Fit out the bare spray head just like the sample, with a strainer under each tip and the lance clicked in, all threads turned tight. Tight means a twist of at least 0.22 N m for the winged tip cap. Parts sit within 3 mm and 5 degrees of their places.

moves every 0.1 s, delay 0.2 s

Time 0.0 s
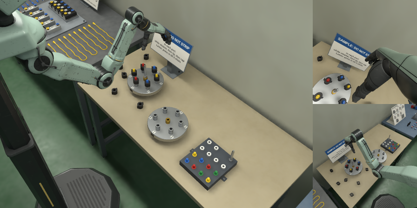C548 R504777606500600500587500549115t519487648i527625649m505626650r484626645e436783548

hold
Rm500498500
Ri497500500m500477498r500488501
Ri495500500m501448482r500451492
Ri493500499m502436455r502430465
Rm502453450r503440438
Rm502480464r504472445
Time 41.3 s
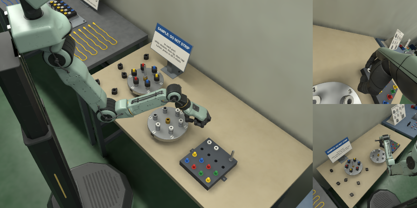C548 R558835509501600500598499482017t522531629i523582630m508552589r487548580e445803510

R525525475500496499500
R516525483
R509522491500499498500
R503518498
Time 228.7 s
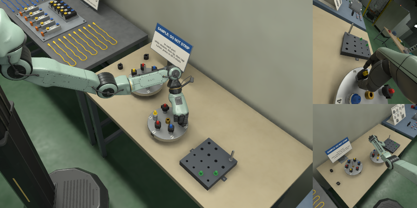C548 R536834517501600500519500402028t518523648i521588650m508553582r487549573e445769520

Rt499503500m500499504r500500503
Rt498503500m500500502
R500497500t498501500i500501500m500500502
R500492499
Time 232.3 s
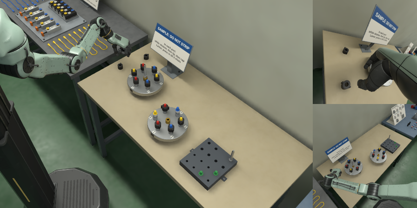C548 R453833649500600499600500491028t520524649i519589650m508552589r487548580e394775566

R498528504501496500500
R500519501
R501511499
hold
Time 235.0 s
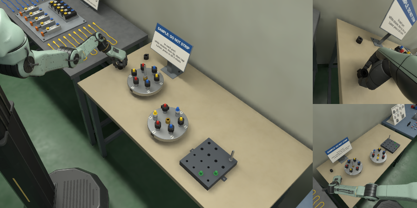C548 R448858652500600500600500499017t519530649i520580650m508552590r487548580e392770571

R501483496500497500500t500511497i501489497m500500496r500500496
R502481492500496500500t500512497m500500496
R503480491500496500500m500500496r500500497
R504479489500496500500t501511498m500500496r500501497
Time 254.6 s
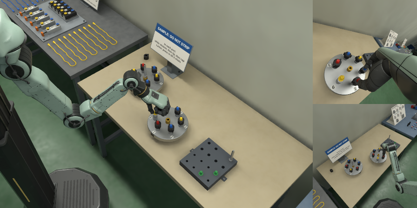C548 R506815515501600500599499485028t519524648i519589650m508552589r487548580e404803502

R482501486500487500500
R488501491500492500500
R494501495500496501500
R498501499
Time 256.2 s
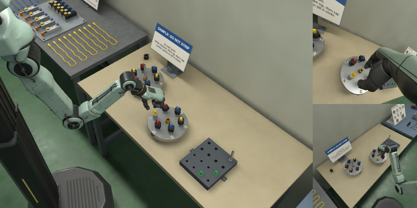C548 R502815529500600500598500522028t519524648i519589650m508552589r487548580e402806502

B530502560
B532502562
R499500501 B534502564
B535502565
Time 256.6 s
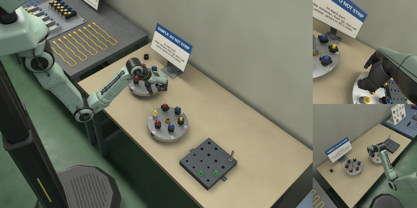C548 R506816558500600500592500539028t519524648i519589650m508552589r487548580e412806514

B534502565
B533502565
R499499500 B533502563
B532502560
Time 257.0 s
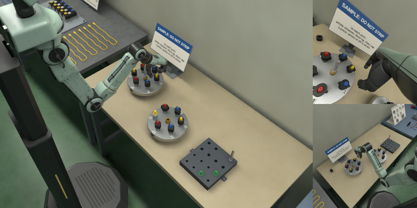C548 R504816592500600500582500557028t519524648i519589650m508552589r487548580e421806530

B529502557
B527502552
B524501545
B521501539
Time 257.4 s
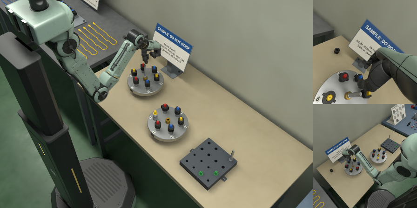C548 R496816622500600500570500571028t519524648i519589650m508552589r487548580e427806546

B518501534
B514501528
R501500499 B510501520
B506501512
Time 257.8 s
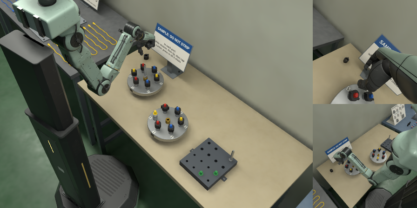C548 R489816640500600500562500579028t519524648i519589650m508552589r487548580e428806557

R500499498
hold
hold
hold
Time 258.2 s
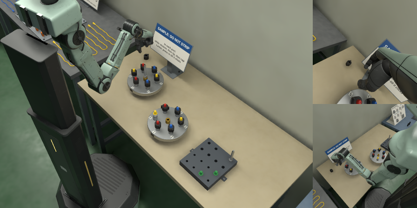C548 R487816644500600500560500580028t519524648i519589650m508552589r487548580e429806561

hold
R498502505500503500500 B500500500
R494503509500507500500
R491505514500511500500
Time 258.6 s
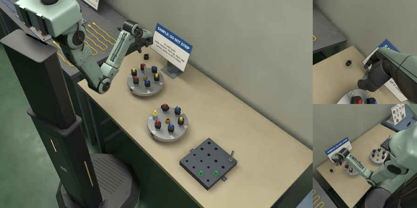C548 R487816644500600500560500580028t519524648i519589650m508552589r487548580e429806561

R490507518500516500500
R491508519500518500500
R493508519500518499500
R496508517500518499500
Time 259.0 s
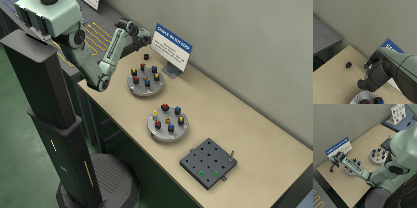C548 R483818651500600500575500566028t519524648i519589650m508552589r487548580e427806563

R498509515500518500500
R499509515500518500500
R500509515500517500500
R502509514500517500500
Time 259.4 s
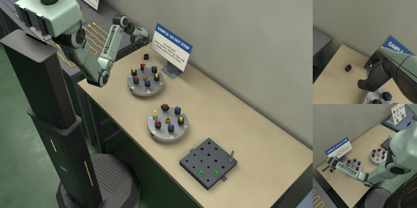C548 R482822658500600500590500543028t519524648i519589650m508552589r487548580e426804570

R504510512500518500500
R505510512500518499500
R506510512500517499500
R506511511500517500500
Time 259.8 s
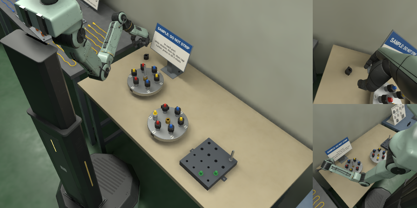C548 R483827664500600500599500516028t519524648i519589650m508552589r487548580e426801579

R507512510500518500500
R508512509500518500500
R507513509500517500500
R508514508500517500500
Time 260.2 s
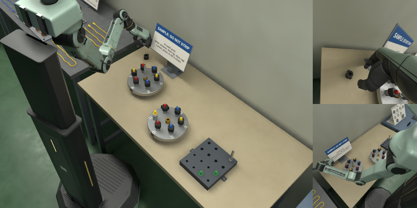C548 R486832669500600500599500489028t519524648i519589650m508552589r487548580e428796588

R508515507500518500500m499501501
R509518506500518500500
R509521505501517501500m499502502
R507522503501516501500
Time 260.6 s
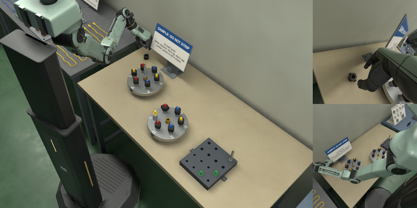C548 R489838673500600499593499462027t519524648i519589650m508551588r487548580e431789598

R505523501501515501500i500499500m500502502
R503519499501509501500
R502513498501503501500
R502507497m500501501
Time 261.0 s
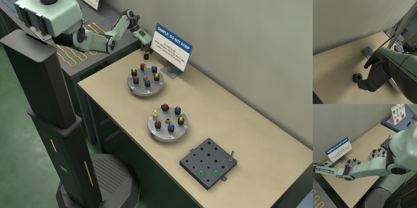C548 R491847675501600499581498442028t519524648i519590650m508552590r487548580e435779608

R502503498
hold
R502502498502500502500
R501503498
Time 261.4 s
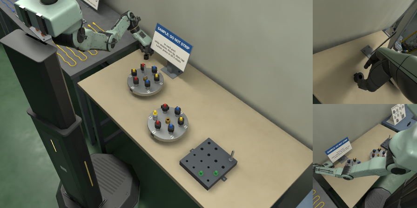C548 R491849675502600498581498441028t519524648i519589650m508553590r487548580e436776610

R500508499
R498514499t500501500m500500499
R499517500i500499500
R499518500t501504500i501495500m500499498r500500499
R500512500t501508499i501492499m500500496r500500496
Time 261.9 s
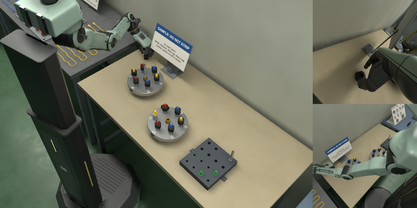C548 R491853674501600499580499440028t519524648i519589650m508553590r487548580e436776611

R500506501t500499500i500500501m500500501r500500501
R500502501t500501501i500499501m500500502r500500502
Rt500501501i500497501
Ri500493500
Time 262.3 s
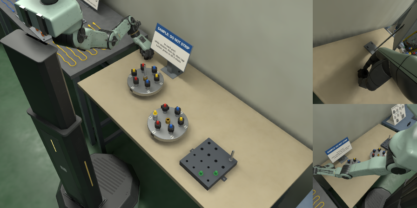C548 R491858675500600500580500441022t520528648i520585650m508553588r487548579e437774612

Rt499505500i500493500
Rt499505500
R500499500t500501500
R500495500500499500500t501505499i501493498m500500499r500500498
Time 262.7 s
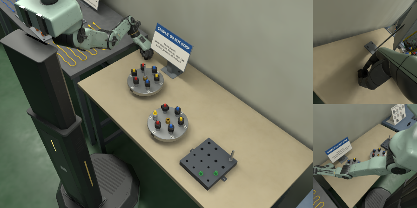C548 R490858675500600500581500441017t520530649i520580651m508552590r487548580e437774612

R500489500500498500500t501509498i502488497m500499496r500500496
R500481500500495500500t501509498i502490497
R500476499500492500500t501511497i502490497m500500496r500500496
R500473499500489500500i501489497m500500496r500500497
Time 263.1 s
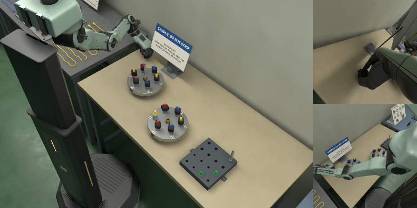C548 R490855675500600500582500443015t520531649i521578650m508552587r487548577e436776610

R500469500500486500500t501512497m500500496r500500497
R501466500500484500500m500500496r500501497
R501466499500483500500m500500496r500501497
R500466500499483500500
